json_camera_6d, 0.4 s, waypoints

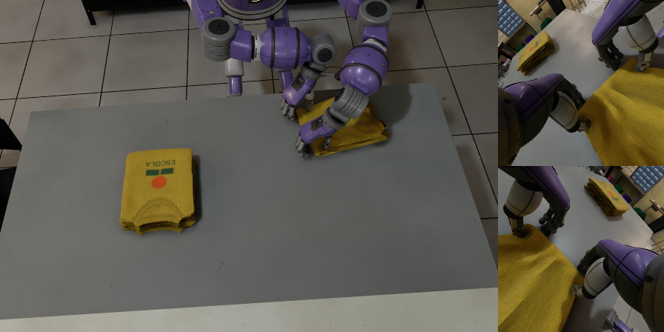R 159 -162 1579, 18 50 85, -85 52 -13, 34, tips 15 22 124, 21 71 125, 4 72 125, -13 72 122. L 194 -56 1503, 19 56 81, 98 -11 -16, 35, tips 15 -22 125, 21 -72 125, 4 -71 125, -13 -72 122. Base. Camera 1237, -6 -57 -82
{"right": {"position": [0.159, -0.162, 1.579], "rotation": [0.503, 0.693, -0.516, -0.845, 0.519, -0.128], "gripper": 0.034, "thumb": [0.015, 0.022, 0.124], "index": [0.021, 0.071, 0.125], "middle": [0.004, 0.072, 0.125], "ring": [-0.013, 0.072, 0.122]}, "left": {"position": [0.194, -0.056, 1.503], "rotation": [-0.001, -0.824, 0.567, 0.981, -0.110, -0.158], "gripper": 0.035, "thumb": [0.015, -0.022, 0.125], "index": [0.021, -0.072, 0.125], "middle": [0.004, -0.071, 0.125], "ring": [-0.013, -0.072, 0.122]}, "base": [0.000, 0.000, 0.000]}

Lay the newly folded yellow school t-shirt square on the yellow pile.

{"right": {"position": [0.159, -0.158, 1.584], "rotation": [0.504, 0.693, -0.515, -0.845, 0.520, -0.128], "gripper": 0.035, "thumb": [0.015, 0.022, 0.124], "index": [0.021, 0.072, 0.126], "middle": [0.004, 0.072, 0.125], "ring": [-0.013, 0.072, 0.122]}, "left": {"position": [0.195, -0.053, 1.508], "rotation": [0.001, -0.824, 0.567, 0.981, -0.109, -0.159], "gripper": 0.035, "thumb": [0.015, -0.020, 0.125], "index": [0.021, -0.071, 0.125], "middle": [0.004, -0.071, 0.125], "ring": [-0.013, -0.072, 0.122]}, "base": [0.000, 0.000, 0.000]}
